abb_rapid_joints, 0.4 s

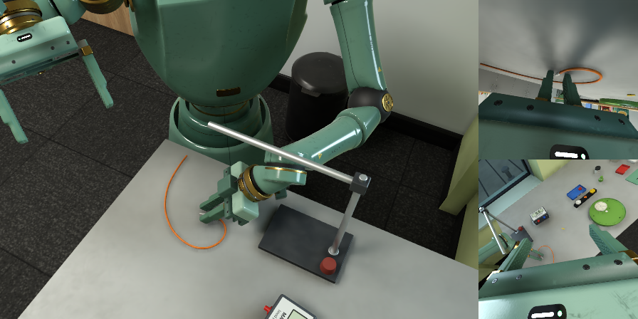R joints 62 74 -5 139 114 -100 -112, 477 -284 351, 74 29 -60, 35 -94 -2, 110. L joints 56 12 -59 92 93 -80 -19, 465 -105 16, -11 -71 -70, 99 -16 0, 19. Torso joints 185. Camera 917 -135 772, -60 13 -79, 21 98 0
T_ROB_R: MoveAbsJ [62.3,73.8,-5.5,139.3,113.6,-100.0,-112.4], vmax, fine, tool0;
T_ROB_R: g_MoveTo 110.0;
T_ROB_L: MoveAbsJ [56.4,11.7,-58.8,92.4,92.5,-80.1,-18.5], vmax, fine, tool0;
T_ROB_L: g_MoveTo 18.9;
Set_torso [185.1];

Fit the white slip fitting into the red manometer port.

T_ROB_L: MoveAbsJ [56.4,11.7,-58.8,92.2,92.8,-80.2,-18.7], vmax, fine, tool0;
T_ROB_L: g_MoveTo 7.6;
